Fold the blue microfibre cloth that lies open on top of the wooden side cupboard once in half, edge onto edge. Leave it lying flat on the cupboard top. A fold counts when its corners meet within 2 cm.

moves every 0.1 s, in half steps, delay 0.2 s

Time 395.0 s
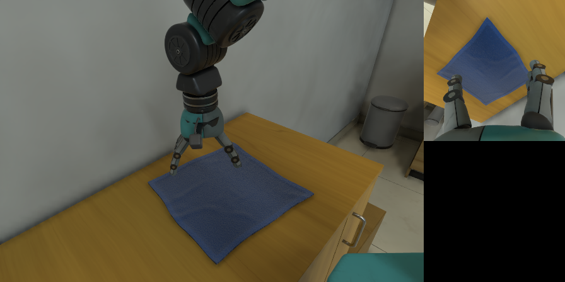C533 R494574355500600500400500501106t500436622i519562623m500562623r481562623

hold
R499510489501492498500t500503500i500496500m500496500r500496500
R496526474501476498500t500507500i500493500m500493500r500493500
R497538466501466496500t500510500i500490500m500490500r500490500
R499540467501466496500t500511499i500490499m500490499r500490499
R496542468501466496500t500510499i500489499m500489499r500489499
R496544474501466496500t500508500i500489500m500489500r500489500
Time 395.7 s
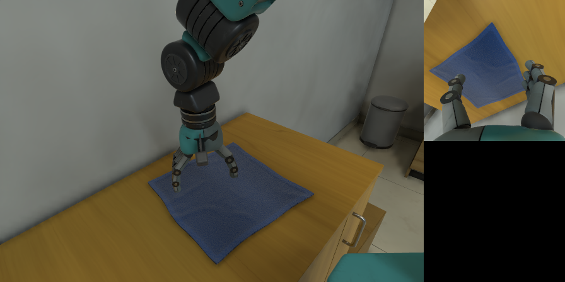C533 R494581349502600501402502479092t500445622i519552624m500552624r481552624

R497548479501466496500t500506500i500489500m500489500r500489500
R498550483501464496500t500505500i500489500m500489500r500489500
R498552485501464496500t500506500i500488500m500488500r500488500
R499552487501466496500t500508499i500490500m500490500r500490500
R500538492501476498500t500509499i500495500m500495500r500495500
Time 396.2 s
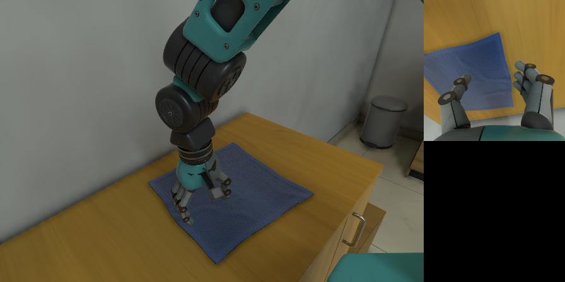C533 R493594343505600503414506449067t500454622i519536623m500536623r481536623

R501518496t500510500i500496500m500496500r500496500
R500504500500498500500t500510500
Rt500499500
Rt500500499i500499500m500499500r500499500
Rt500502500
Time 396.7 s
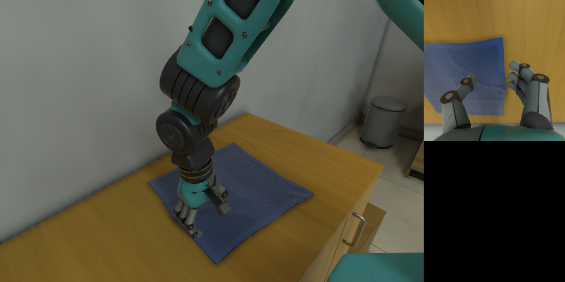C533 R493599342506600504421507440051t500463622i519530623m500530623r481530623

R500514500t500505500
R500538500t500505500
R500556500t500502500i500499500m500499500r500499500
R500560500t500506499i500496499m500496499r500496499
R500552500t500501500i500499500m500499500r500499500
R500540500t500505500i500498500m500498500r500498500
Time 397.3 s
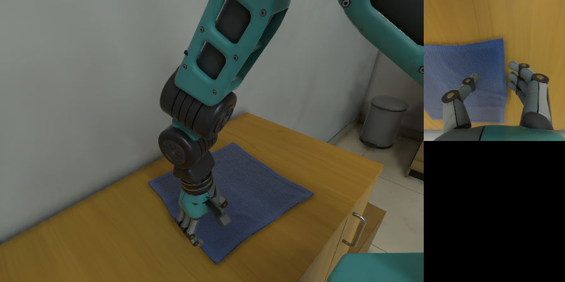C533 R493610342506600504420507440046t500468622i519529623m500529623r481529623

R500530500t500500501i500502500m500502500r500502500
R500524500
R500514500t500499500
Ri500501500m500501500
Rm500501501r500501501
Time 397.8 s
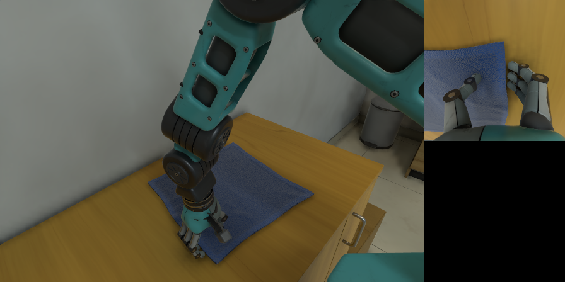C533 R493617342506600504420507440044t500470622i519528623m500528623r481528622

Ri500501501
Rm500502501r500502501
R502508501i500501501
R502514501i500502501
R500516500
R502516501m500503501r500503501
R502516501
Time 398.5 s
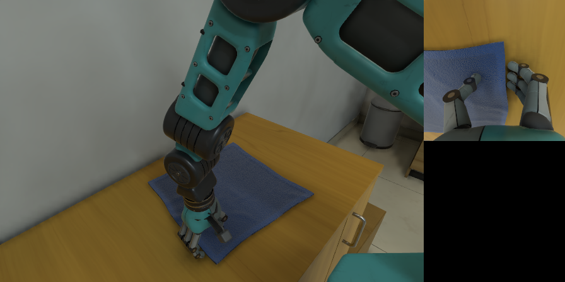C533 R493617342505600503420506440043t500469622i519528623m500528623r481528623

Ri500503501
Ri500502501m500502501
R504512501t500504500i500497501m500497501r500498501
R507506504503500497500t500505500i500496501m500496501r500496501
R511502507
R513504507t500505500i500495500m500495500r500495500
R511504507t500505500i500494500m500494500r500495500
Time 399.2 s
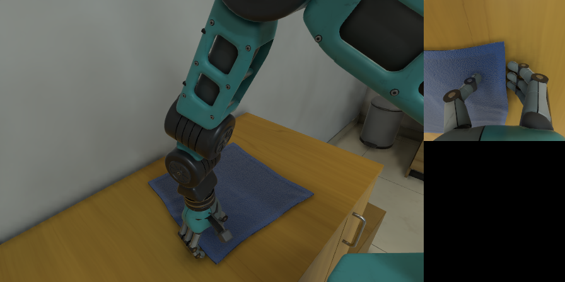C533 R493617342504600503421506440040t500472622i519527623m500527623r481527623

R511504507t500505500r500494500
R511504507t500505500i500495500m500495500
R509504504t500505500i500495500m500495500r500495500
R507504504t500505500i500495500m500495500r500495500
R507502504t500505500i500495500m500495500r500495500
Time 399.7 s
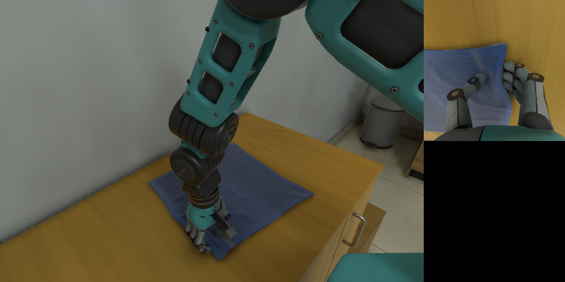C533 R496617344505600504421506440027t500478622i519522623m500520623r481520623

R507502504t500505500i500495500m500495500r500495500
Rt500505500i500495500m500495500r500495500
R504502501t500504500i500495500m500495500r500495500
R504502501t500505500i500495500m500495500r500495500
Ri500495500m500495500r500495500
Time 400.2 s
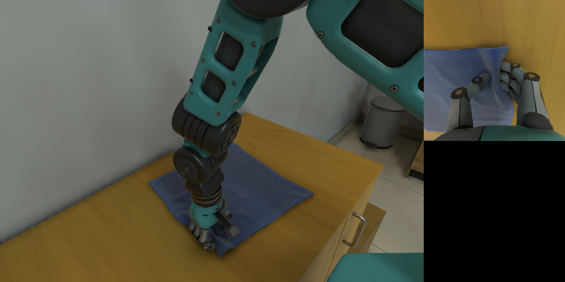C533 R497617345505600504421507440014t500485622i519515623m500514623r481514623

R502502501t500505500i500495500m500495500r500495500
R504492501t500505500i500495500m500495500r500495500
R507478504t500505500i500495500m500494500r500494500
R512464509499500502500t500505500i500495500m500494500r500494500
R519454513497500503500t500506500i500494500m500493499r500494500
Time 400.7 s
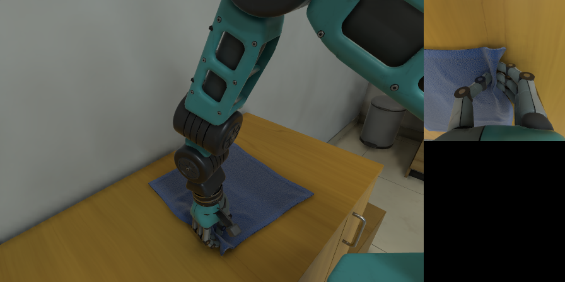C533 R498616345506600504421507440004t500489622i519509623m500508624r481508624

R528448520497500503500t500503499i500494499m500491498r500494499
R537446526497500503500i500494499m500496498r500495499
R547448533495500505500t500507497i500498499m500493497r500497498
R554452539495500505500t500512495i500498499m500491496r500496498
R561460545497500505500t500516493i500496497m500489495r500495497
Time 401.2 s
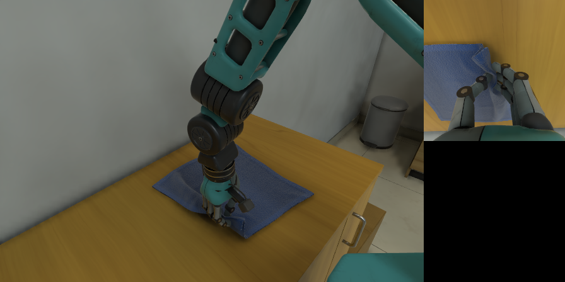C533 R505603351502600502420503440004t500489623i519502623m500507625r481501624

R564468548496500507500t500516493i500496498
R568484549495500505500r500495498
R568500549495500505500
R562518545497500505500
R558530540497500505500
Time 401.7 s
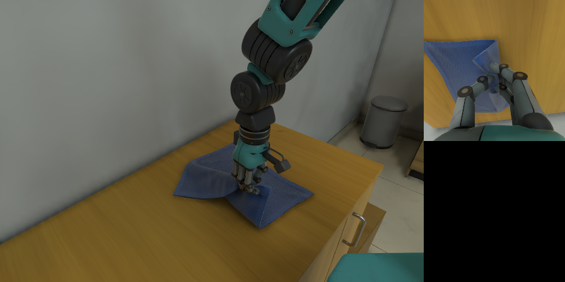C533 R522595363497600498420496439002t500492623i519499621m500509625r481498622

R552538537497500505500
R547540535497500505500
R533530523497500503500m500487495
R514514510
hold
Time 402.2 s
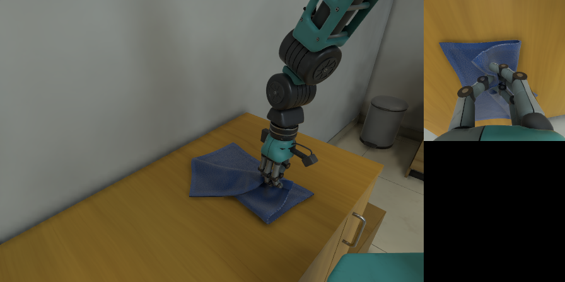C533 R536604373492599494421490440002t500492623i519499621m500509625r481498622

hold
hold
hold
R514508510499500502500
R528520520497500505500
R529528522494500507500
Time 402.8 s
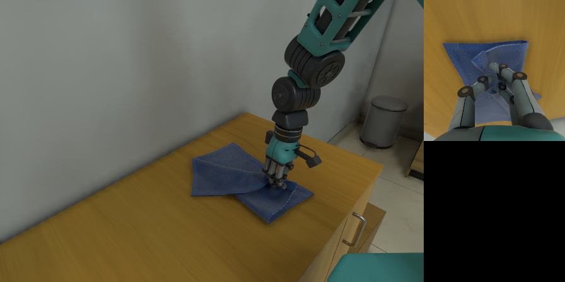C533 R538605375491599493421489440002t500492623i519499621m500509625r481498622

R525530517497500505500
R519528513497500503500
R514526510497500503500
R507518506
hold
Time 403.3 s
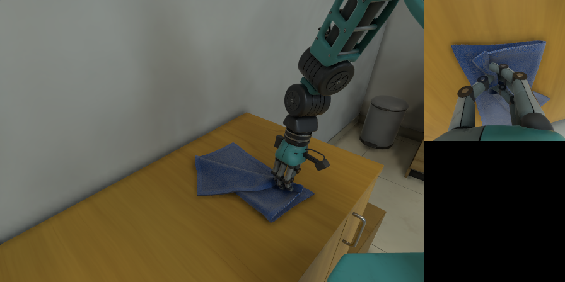C533 R544613379487599490422483440002t500492623i519499621m500509625r481498622

R500500500
hold
Rt500513493r500498498
R503500503503500495500t500505496i500506501m500495497r500506500
R507500506506500491500t500489499i500519502m500510499r500518502
R507500506509500488500t500479500i500527502m500519499r500528502
R509498506509500488500t500477500i500523501m500519498
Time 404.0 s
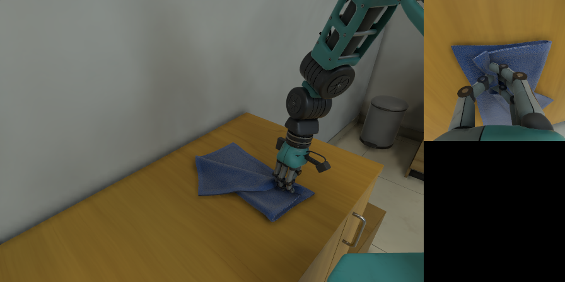C533 R544614380488599490421485440002t500492622i519500622m500509625r481499622

R507498504509500488500t500483500i500517500m500515499r500518500
R507500504509500488500m500507499
R507500506509500488500
R509500506509500488500t500499500
R509500506509500488500
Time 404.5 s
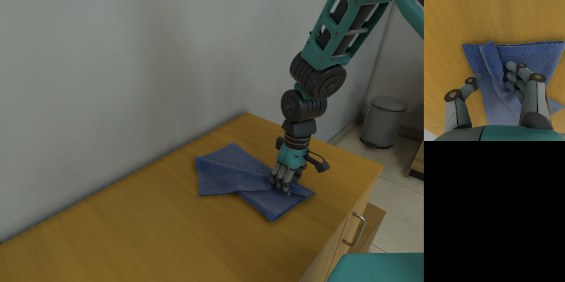C533 R547613382500600500421500439044t500470622i519528623m500529623r481528623

R507500506507500487500
R513500507
R516500510502500499500
R519500513
R519498515
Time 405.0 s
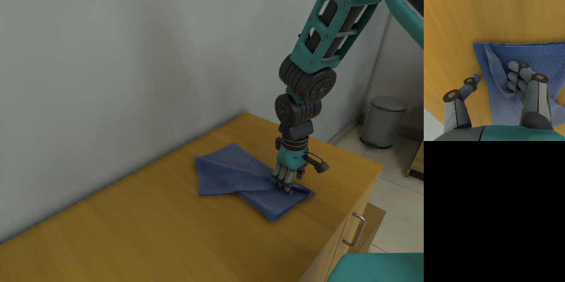C533 R550613384508599506421510440045t500470622i519529623m500529623r481529623

R519494515
R519488515
R517474513500494500500
R514458510500486500500
R506446508498478499500
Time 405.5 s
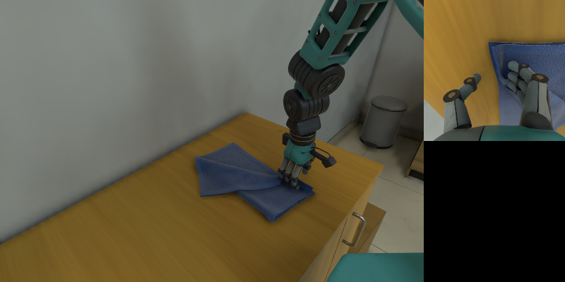C533 R555611388508599506421510439045t500470622i519529623m500529623r481529623

R494440507498472499500
R469446500500468500500
R444456493500468500500
R426470489498470499500
R418482489498472501500
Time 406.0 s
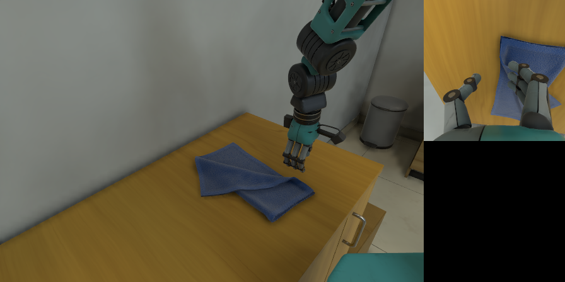C533 R553598389506600508436510424045t500470622i519529623m500529623r481529623

R412494487498472501500
R411500485500474500500
R407508486500472500500
R406514488498470501500
R408520488498468501500
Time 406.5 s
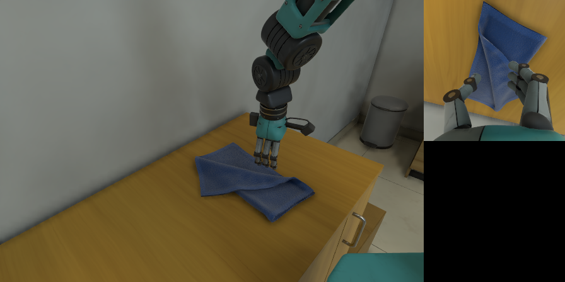C533 R529594385504600508461509409045t500470622i519529623m500529623r481529623

R414524490499468502500
R420528491499470502500
R425532493499470502500
R431534494500468500500
R439532496500470500500
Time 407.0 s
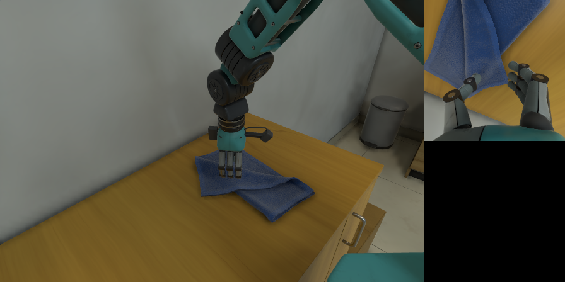C533 R505600382501600507489507401045t500470622i519529623m500529623r481529623

R463520499499482502500
R487506501
hold
R500500500
R502504501
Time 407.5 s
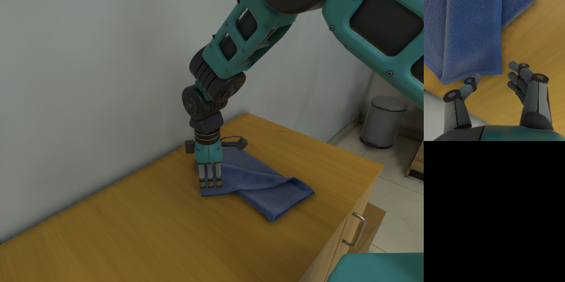C533 R494606382499600507506507400045t500470622i519529623m500529623r481529623

R505528503500496500500
R511550507500494500500
R509550506500496500500
R503536503500498500500
R500528500
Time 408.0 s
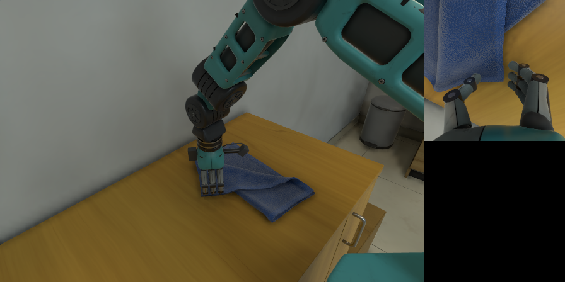C533 R496613382499600507509507401045t500470622i519529623m500529623r481529623

R500520500
R500510500
R500510500
hold
hold
